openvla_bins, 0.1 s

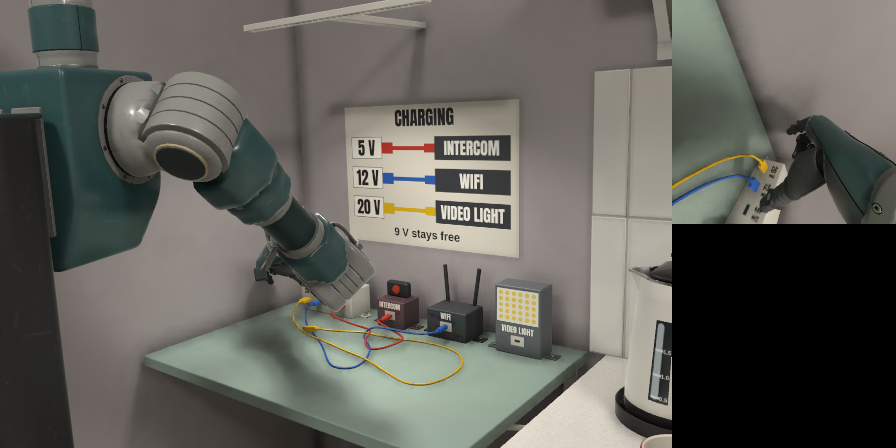R -104 131 1481, 45 62 64, -80 -5 60, 71, tips 15 -12 123, 16 105 124, 6 43 75, -10 40 66, -21 39 59. Base. Camera 455, -5 -98 -17

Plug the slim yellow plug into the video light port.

129 129 119 119 114 120 136 128 132 128 128 124 126 128 128 128 128 128 128 128 128 128 128 128 128
